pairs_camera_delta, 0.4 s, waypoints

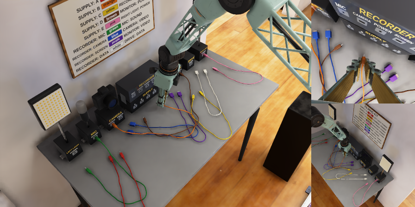R 31 -9 1511, -11 62 78, 42 -68 60, 11. Base. Camera 1168, -4 -67 -74

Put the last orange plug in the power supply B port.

position x=-48 y=+8 z=-4 rotation rx=+1.1 ry=+9.8 rz=+11.1 grip=-11 | base forward=+0 left=+0 turn_left=+0.0
